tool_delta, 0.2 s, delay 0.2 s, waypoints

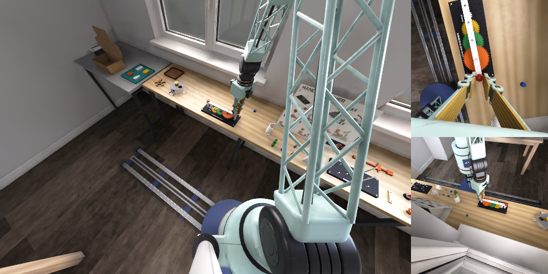R 215 708 658, 0 100 0, 80 0 60, 23. Base. Camera 804, 0 84 54, 100 0 0

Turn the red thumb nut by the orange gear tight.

R500499500500500499510 B500501500
